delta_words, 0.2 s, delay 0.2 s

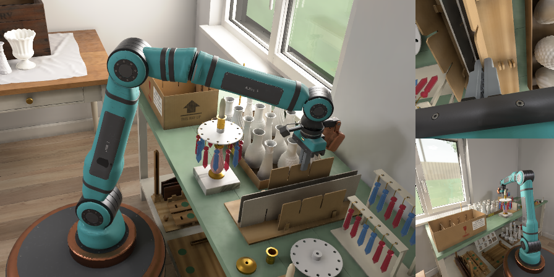R 350 791 1072, 0 100 0, -37 0 93, 2. Base. Camera 962, 3 55 83, 100 -6 0

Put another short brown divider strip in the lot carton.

R up 111 away 31 ccw 1 close 1
